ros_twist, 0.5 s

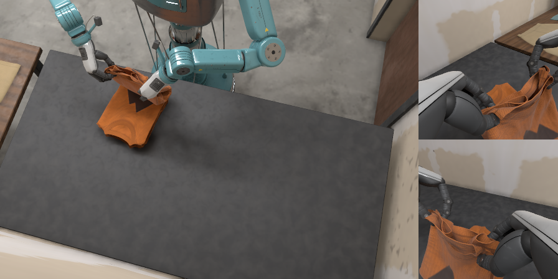R 424 -36 226, -25 55 -80, 96 23 -14, 5, tips 15 37 123, 20 57 124, 4 57 124. L 428 96 233, -24 -45 -86, -97 19 17, 4, tips 15 -38 123, 21 -56 124, 4 -58 124. Base. Camera 876 573 1528, -27 -15 -95, -43 90 -2

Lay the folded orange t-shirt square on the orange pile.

right_twist: {linear: {x: 0.084, y: 0.001, z: -0.060}, angular: {x: -0.01, y: 0.16, z: 0.00}}
right_gripper: {position: 0.000}
right_thumb: {thumb_x: 0.000, thumb_y: 0.000, thumb_z: 0.000}
right_index: {index_x: 0.000, index_y: 0.000, index_z: 0.000}
right_middle: {middle_x: 0.000, middle_y: 0.000, middle_z: 0.000}
left_twist: {linear: {x: 0.087, y: -0.001, z: -0.064}, angular: {x: -0.01, y: 0.16, z: 0.00}}
left_gripper: {position: 0.000}
left_thumb: {thumb_x: 0.000, thumb_y: 0.000, thumb_z: 0.000}
left_index: {index_x: 0.000, index_y: 0.000, index_z: 0.000}
left_middle: {middle_x: 0.000, middle_y: 0.000, middle_z: 0.000}
cmd_vel: {linear: {x: 0.000, y: 0.000}, angular: {z: 0.000}}
